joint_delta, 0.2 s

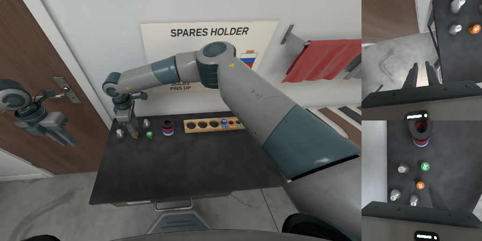R joints 93 -11 -107 76 -83 73 -7, 548 193 872, 0 0 -100, -100 -3 0, 50. L joints 85 78 -91 121 86 -84 41, 467 446 913, 1 -1 -100, -4 -100 1, 26. Torso joints 701. Base. Head -4 50. Camera 132 -2 1422, 64 -5 -77, -7 -100 0

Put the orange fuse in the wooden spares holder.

R493484497476496498500500
